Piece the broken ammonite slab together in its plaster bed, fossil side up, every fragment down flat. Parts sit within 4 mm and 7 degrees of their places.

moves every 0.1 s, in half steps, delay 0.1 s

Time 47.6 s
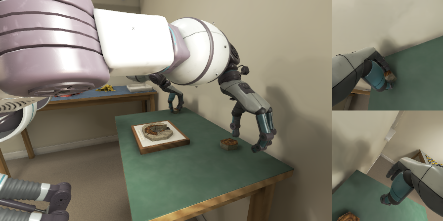C518 R559558358500600500534500406067t521514653i530601654m506602654e467496304 L514577503500600500421500439035t522472653i530418654m505416655e394506546

Lt500488498m501505499
Li500507498
hold
hold
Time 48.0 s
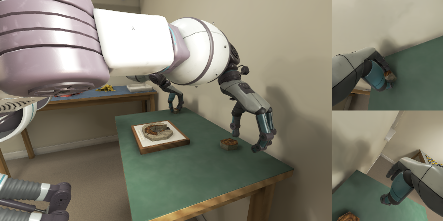C518 R559558358500600500534500406067t521514653i530601654m506602654e467496304 L514577503500600500421500439034t522472653i530418655m506416655e394506546

L500482500
L500460500
L500436494499506498500
L497430486500516500500e484470503
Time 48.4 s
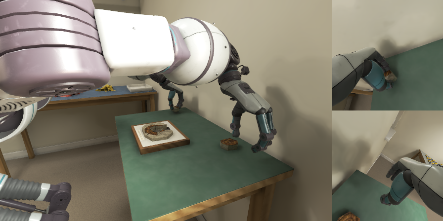C518 R559558358500600500534500406067t521514653i530601654m506602654e467496304 L514571503500600500421500439034t522472654i530418655m506416655e393505546

L493450466500540500500e480478509
L489480449500562500500e477500518
L487498441500572500500e478518522
L487500441499574498500e482526521
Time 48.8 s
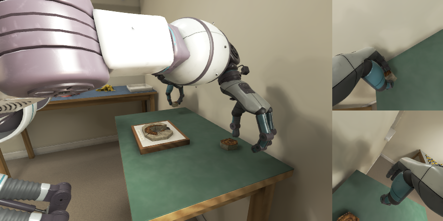C518 R559558358500600500534500406067t521514653i530601654m506602654e467496303 L512563495500600500405500468034t522472654i530418655m506416655e389501548

L486502439497574499500e489530516
L487500437497574499500e499532509
L487498437498574501500e511532501
L487502437498574501500e516538497
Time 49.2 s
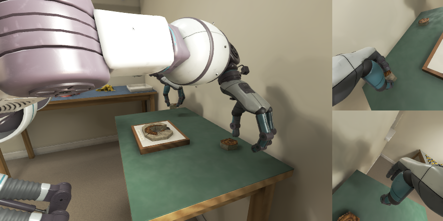C518 R559558358500600500534500406067t521514653i530601654m506602654e467496304 L509563482500600501402500521034t522472654i530418655m506416655e387506551

L488502439498574501500
L488502439498574501500
L488502439498576501500
L487502437498576501500e549546465
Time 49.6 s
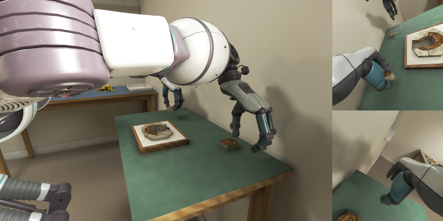C518 R559558358500600500534500406067t521514653i530601654m506602654e467496304 L507563469500600501427500568034t522472654i530418655m506416655e393515549

L489502436498574501500e558538453
L489500436499574503500e558532447
L487502435499574503500e565528436
L487502435501574502500e563522431
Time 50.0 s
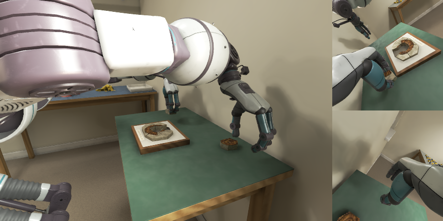C518 R559558358500600500534500406067t521514653i530601654m506602654e467496304 L504563457500600500472500596034t522472654i530418655m506416655e404523540

L487500435500574500500e568514420
L487500435501576502500e566510413
L487500437501576502500e564504407
L487502435501574502500e561500404
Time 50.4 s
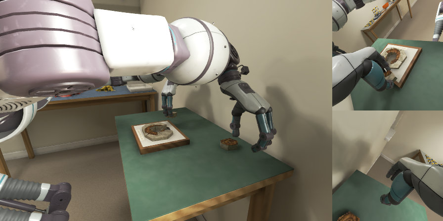C518 R559558358500600500534500406067t521514653i530601654m506602654e467496304 L502563445501600499519500598034t522472654i530418655m506416655e417526525

L487502435503574501500e557494399
L487502435503574501500e550492397
L486500439502572499500e545484401
L488502445502566499500e534464411
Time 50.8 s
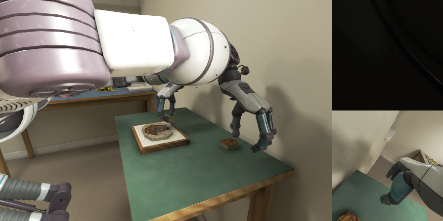C518 R559558358500600500534500406067t521514653i530601654m506602654e467496304 L499563430500600499571501570034t522472653i530418655m506416655e428526505

L491506459503548501500e522454432
L493510473503530501500e511462456
L496508489502514499500e506480479
L499504498
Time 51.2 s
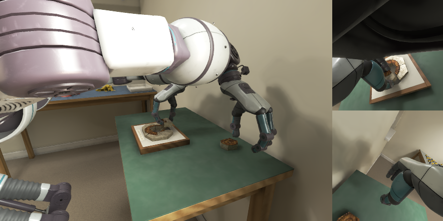C518 R559558357500600500534500406067t521514653i530601654m506602654e467496304 L498564423500600500589500546034t522472653i530418655m506416655e433519491

L501500502500500500500
hold
hold
Le499478498
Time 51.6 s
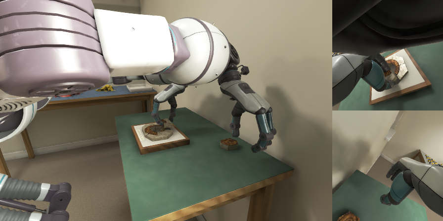C518 R559558358500600500534500406067t521514653i530601654m506602654e467496304 L498565423500600500590500544034t522472653i530418655m506416655e433518491

Le495456497
Le494444494
Le493446492
Re500502500 Le494448487
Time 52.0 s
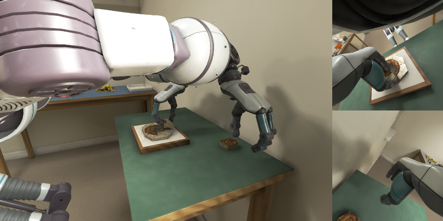C518 R559558358500600500534500406067t521514653i530601654m506602654e467496304 L498565423500600500590500544034t522472653i530418655m506416655e433511490

Re500500500 Le494454487
hold
hold
hold
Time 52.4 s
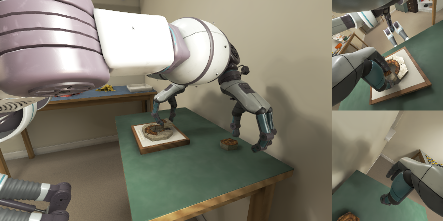C518 R559558358500600500534500406067t521514653i530601654m506602654e467496304 L498565423500600500590500544034t522472653i530418655m506416655e432502488

hold
hold
L501502502498506501500
L499504504497512499500e504514501
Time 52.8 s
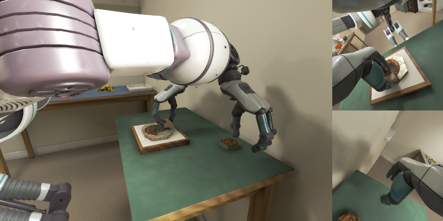C518 R559558358500600500534500406067t521514653i530601654m506602654e467496304 L498565423500600500590500544034t522472653i530418655m506416655e432502488

L499506504497512499500
L501506504498508501500e504522501
L501512502e503526503
L500518500e503530508
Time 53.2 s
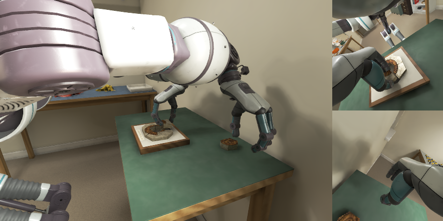C518 R559558358500600500534500406067t521514653i530601654m506602654e467496304 L498566424500600498593501537034t522472653i530418655m506416655e432506488

L498518501e504528507
L497518499e501528508
L497514499e502522506
L500512500e501520504
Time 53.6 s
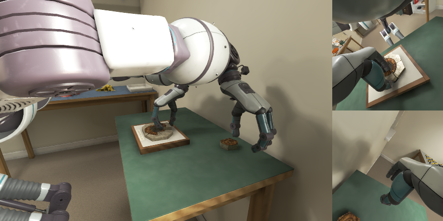C518 R559558358500600500534500406067t521514653i530601654m506602654e467496303 L497570423499600498593501537034t522472653i530418655m506416655e433512489

L503512501e503522501
L504510501e501524502
L503506501
hold
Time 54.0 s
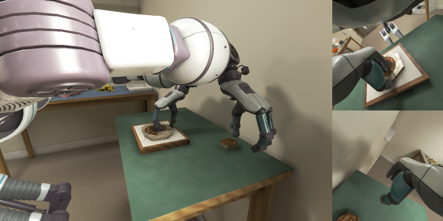C518 R559558358500600500534500406067t521514653i530601654m506602654e467496304 L498573424499600498593501537034t522472653i530418655m506416655e434517490

hold
hold
L500502500t501494499i500503499m500503499
L500504500t501500500i500501500m500501500
Lt500501500i500499500m500499500
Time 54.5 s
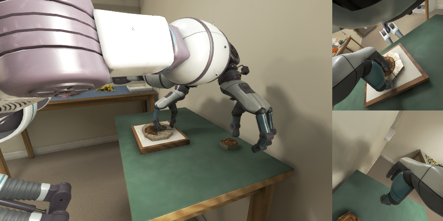C518 R559558358500600500534500406067t521514653i530601654m506602654e467496304 L498573424500600498593501537034t522472653i530418655m506416655e434517490

L500504500500500500500t500501500
Lt500501500i500499500m500499500
R501502504 L503500501t500502500i500499500m500499500
R500506519 L503484501t500506500i500495500m500495500
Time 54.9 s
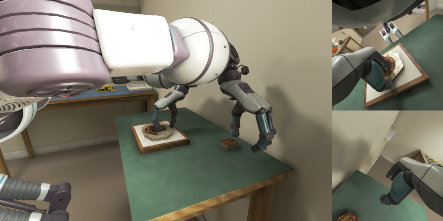C518 R559558358500600500534500406067t521514653i530601654m506602654e467496304 L498573424500600499593500537037t522473653i530416655m506414656e434517490

R501510540 L499464503500498500500t500509500i500489500m500491499
R501514565 L490452516500486500500t500509500i500488500m500489499
R501516584 L482452535501470502500t500509500i500488500m500489499e474474561
R502520596 L474458561499452503500t500510500i500490500m500490500e456472601
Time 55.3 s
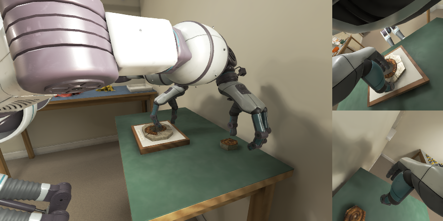C518 R559560365500600500534500406067t521514653i530601654m506602654e470495309 L497567424500600499591500541054t522481653i530406655m506406655e433515492

R503522598 L466464576498438501500t500511500i500489500m500490500e441474627
R501524592 L462468582498430501500t500511500i500489500m500489500e424476639
R499524580 L459466581499428503500t500511500i500489500m500489500e415474631
R499532547 L459466581499428503500t500511500i500489500m500489500e409476625
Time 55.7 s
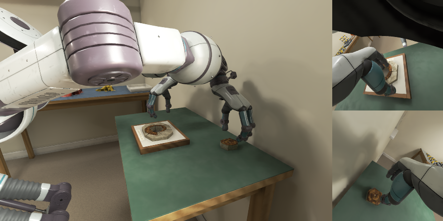C518 R560565385500600500534500406067t521514653i530601654m506602654e476495324 L491559439501600499568500574080t522493654i530393655m506393655e421508516

R501530516 L461464580499430503500t500507500m500492500e395472617
R500524500 L461468580498430501500t500502500e390474608
L461468578498430501500e385468597
L462468576500432500500e390466581
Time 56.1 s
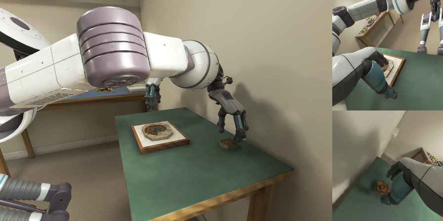C518 R559571391499600500534500406067t521514653i530601654m506602654e478498330 L483552455500600500523500597101t521503654i530382655m506382655e400502539

L464470571500440500500e396468566
L473478553498454501500e416474547
L483488537498468501500
L494494519500484500500
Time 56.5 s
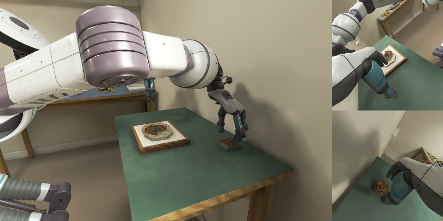C518 R559570392500600500534500406067t521514653i530601654m506602654e478497330 L475546469500600500480500598100t521502654i530382655m506382655e379496553

hold
hold
L500500500500500500500
R500502500t500502500i499498500m500498500
R503510503t500506500i499495500m500495500
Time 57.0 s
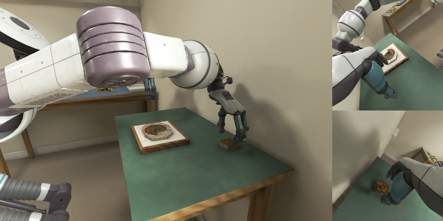C518 R559571391500600500534500406067t521514653i530601654m506602654e478497329 L474546471500600500473500596100t521502654i530382655m506382655e375495555

R506518504
R505528503t500505500i500495500m500495500
R503530501t500504500i500496500m500495500
R500526500i500496500m500495500
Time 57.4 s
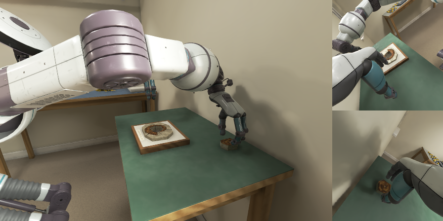C518 R560574392500600500534500406057t521520653i529596654m506597654e479499331 L474546472500600500472500596100t521502654i530382655m506382655e375495555

R501516502t500503500i500496500m500495500
R500508500t500503500i500501500m500495500
Rt500504500m500495500
Rt500499500m500495500
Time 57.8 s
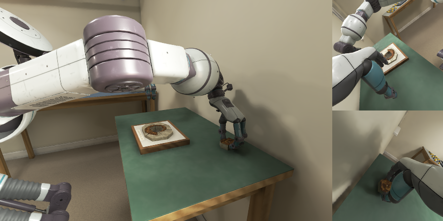C518 R560578392500600500534500406049t521523653i529593654m506590654e479500331 L474546471500600500473500596100t521502654i530382655m506382655e375495555

Rt500501500i500498500m501500500
Rt500506499i500495500m500499499
Rt500511498i500493499m500499499
Ri500494499m500497499
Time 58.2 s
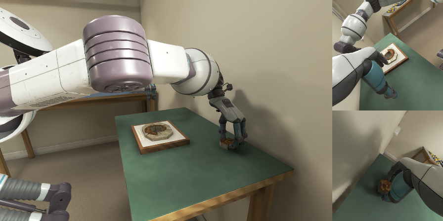C518 R560578392500600500534500406047t522523653i529593654m506589654e479500331 L474546472500600500472500596100t521502654i530382655m506382655e375495555

Rt500510499i500494499m500496499
Rm500495499
hold
hold
R498482501
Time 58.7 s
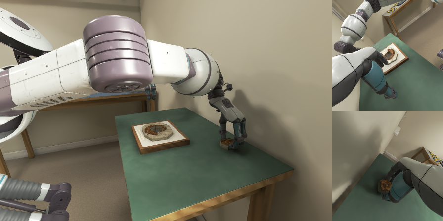C518 R560578392500600500534500406045t521525653i529592654m506589654e479500331 L474546472500600500473500596100t521502654i530382655m506382655e375495555

R498460501
R491438505500494500500e490478489
R478430509500484500500e487474479
R444452521500462500500e478474453
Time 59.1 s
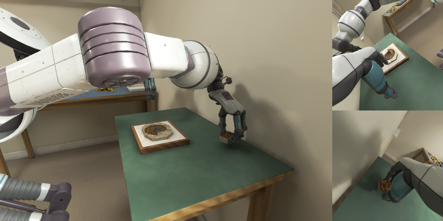C518 R560571392500600500536500407045t521525653i529591654m506589654e478497330 L475546472500600500473500596100t521502654i530382655m506382655e375495555

R412480533500442500500e470482428
R394498537500430500500
R393500540500428500500
R392500542500426500500
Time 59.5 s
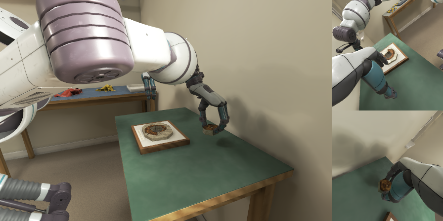C518 R541565399500600500572499430045t521525653i529591654m506589654e473493317 L474546472500600500473500596100t521502654i530382655m506382655e375495555

R392500542501426502500e469510432 L500500500
R392500542501428502500e471514438
R393502540501428502500e472518442
R393502540501426504500
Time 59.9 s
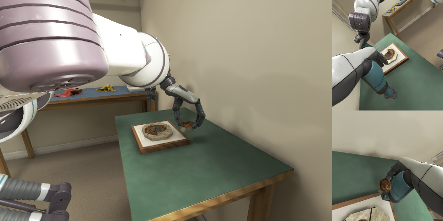C518 R518565408501600499597499476045t521525653i529591654m506589654e466494304 L474546471500600500472500596100t521502654i530382655m506382655e375495555

R394500542501428504500
R397500540501430502500
R407502537501436502500
R431506527501452504500e490522476
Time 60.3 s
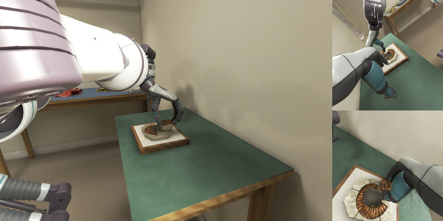C518 R497565416502600499596499527045t521525653i529591654m506589654e461496294 L474546471500600500473500596100t521502654i530382655m506382655e375495555

R457512516501470504500e496518487
R482512508
R495504504503496501500
hold
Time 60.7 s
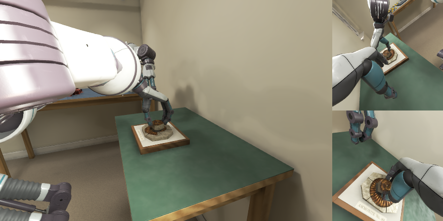C518 R488566419501600499590500544045t521525653i529591654m506589654e460499291 L475546471500600500472500596100t521502654i530382655m506382655e375495555

hold
R497500499501504502500
R496504499501506504500
R496510499
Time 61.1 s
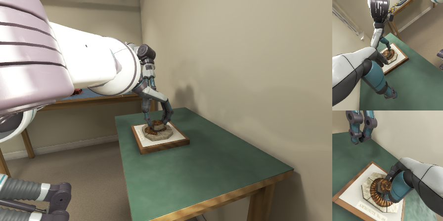C518 R488566419500600500590500544045t521525653i529591654m506589654e460499291 L474546471500600500472500596100t521502654i530382655m506382655e375495555

R499514498
R500516500
R500516500500502500500
hold
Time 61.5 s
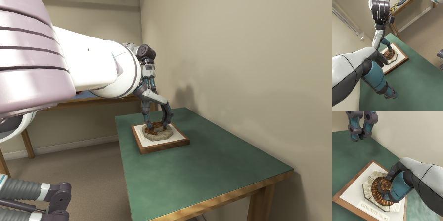C518 R488570419499600500591501542045t521525653i529591654m506589654e460500291 L474546471500600500472500596100t521502654i530382655m506382655e375495555

R500502500
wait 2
R500502500t501505500i500497500m500498500
Rt500501500i500499500m500499500
Rt500499500i500501500m500501500
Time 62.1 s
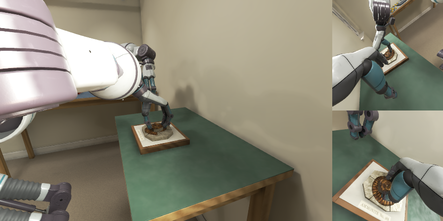C518 R488571419499600501591501542045t521525653i529591654m506589655e461500291 L474546471500600500472500596100t521502654i530382655m506382655e375495555

hold
Rt500499500i500501500m500501500
Rt500498500i500501500m500502500
Rt500494500i500505500m500505500
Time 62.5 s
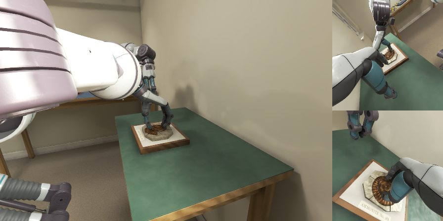C518 R488571419499600500591501542047t521524653i529593654m506590655e461500291 L474546471500600500472500596100t521502654i530382655m506382655e375495555

R502498499t500489500i500509500m500510500
R503480495t500485499i500511500m500512500
R507460483t500488500i500512500m500513500
R520452453t500490500i500512500m500512500
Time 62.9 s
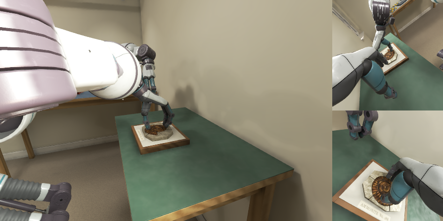C518 R488569418499600500591501542066t521514653i530601654m506599655e460500291 L474546472500600500472500596100t521502654i530382655m506382655e375495555

R536456423t500492500i500512500m500511500e452534432
R543458406t500491500i500511500m500511500
R546458403t500493500
R546456405497500499500i500502500
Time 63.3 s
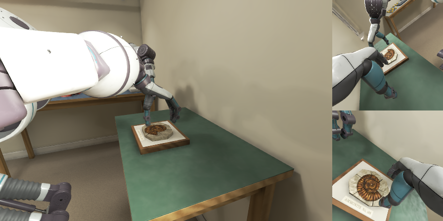C518 R494560405499600501591501542093t521502653i530616655m505614655e451505278 L474545471500600500472500596100t521502654i530382655m506382655e375494555

R545456407497500499500
R544458410
R541462415
R532470432
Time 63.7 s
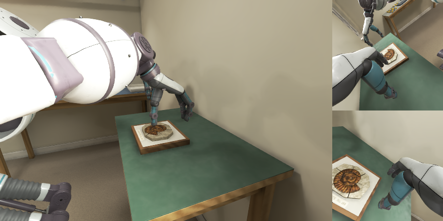C518 R503551387500600500591500542100t521498653i530619655m505618655e440513266 L474546472500600500472500596100t521502654i530382655m506382655e375494555

R521480455
R510490478
hold
hold
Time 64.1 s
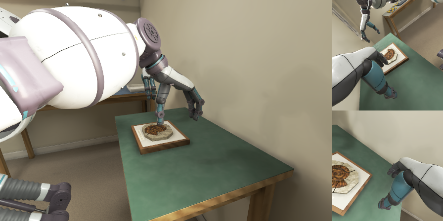C518 R509546374500600500591500542100t521498653i530618655m505618655e435517262 L474546471500600500472500596100t521502654i530382655m506382655e375494555

hold
hold
hold
hold
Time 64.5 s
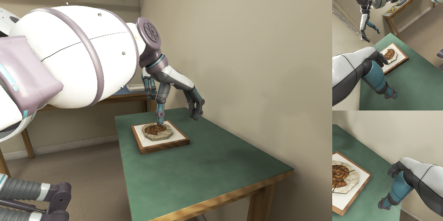C518 R509546374500600500591500542100t521498653i530618655m505618655e435517262 L474546471500600500472500596100t521502654i530382655m506382655e375494555

hold
hold
hold
hold
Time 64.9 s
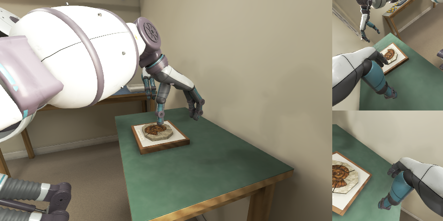C518 R509546375500600500591500542100t521498653i530618655m505618655e435517262 L474546471500600500472500596100t521502654i530382655m506382655e375494555

hold
hold
hold
hold
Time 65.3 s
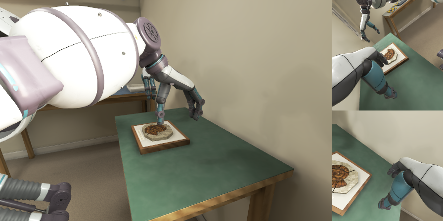C518 R509546375500600500591500542100t521498653i530618655m505618655e435517262 L474546471500600500472500596100t521502654i530382655m506382655e375494555

done
